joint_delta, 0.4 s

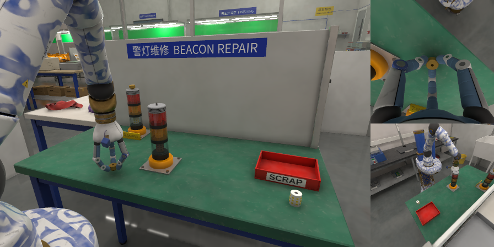R joints 4 31 34 116 -27 41 -59, 429 169 33, -1 -1 -100, -29 96 0, 21, tips 0 -18 146, 16 9 146, -16 9 146. Torso joints 477. Base. Camera 18 -374 389, 80 51 -33, 53 -85 -3

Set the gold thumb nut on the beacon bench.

R487518484502485480517485t500513494i484491492m515490492 B500500500
